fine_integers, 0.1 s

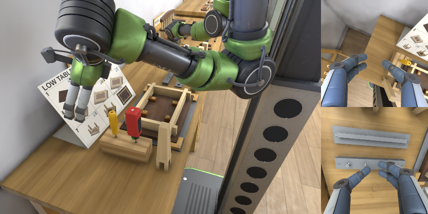R 361 -498 840, -2 11 -99, -18 98 11, 16, tips 0 -17 145, 12 16 147, -12 16 147. L 351 332 1121, 34 13 -93, 31 -95 -2, 33, tips 0 26 145, 12 -25 146, -12 -25 146. Base. Camera 56 622 1413, 26 -75 -61, -95 -33 0
36142,-49761,83981,2836,-31141,-1738,1629,0,-1740,14531,1152,1627,14667,-1152,1571,14653,35062,33225,112058,-29733,-4733,-5497,3335,0,2575,14515,1152,-2467,14636,-1151,-2474,14637,0,0,0

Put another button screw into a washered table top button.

37718,-55791,82776,2839,-31154,-1510,1616,0,-1758,14508,1151,1720,14689,-1151,1509,14623,35086,33179,112063,-29732,-4738,-5508,3303,0,2507,14508,1151,-2403,14627,-1151,-2397,14627,-2,3,2
